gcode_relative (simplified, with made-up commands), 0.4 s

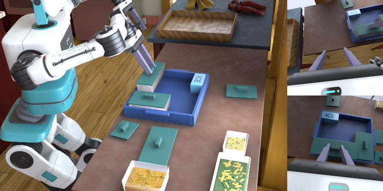R 470 58 112, 47 -14 -87, -30 -95 0, 43. L 426 345 172, 52 -20 -83, -35 -94 1, 73. Base. Camera 496 -1322 839, -4 85 -53, 100 1 -6

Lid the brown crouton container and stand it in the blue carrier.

T1 G91 G1 X0.1 Y-0.5 Z-29.1 A0.0 B0.0 C0.0 S33.4
